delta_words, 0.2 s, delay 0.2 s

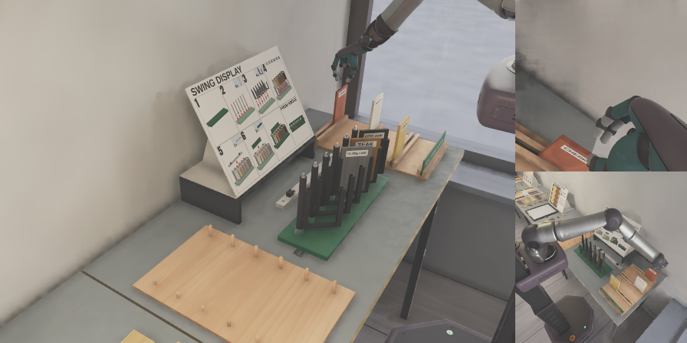R 307 597 1585, -4 100 2, -84 -4 55, 21, tips 15 29 124, 23 65 125, 6 65 125, -10 40 66, -22 39 59. Base. Camera 773, 1 53 85, 100 -1 0

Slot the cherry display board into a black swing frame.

R left 2 down 6 near 1 close 1t500500500i501500500m500500500r500500500l500500500 B500500500
